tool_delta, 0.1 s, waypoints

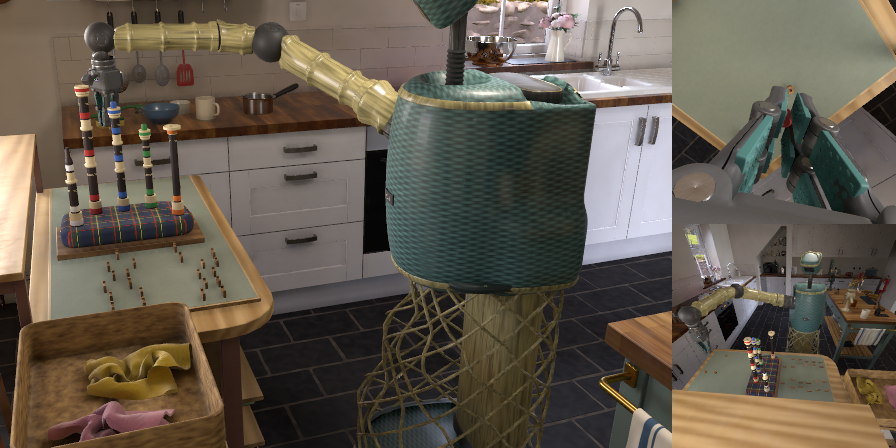R -653 487 2065, 0 100 0, -76 0 65, 8. Base. Camera 741, 0 36 93, 100 -1 0

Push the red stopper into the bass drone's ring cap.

R542448410500500501492 B500500500
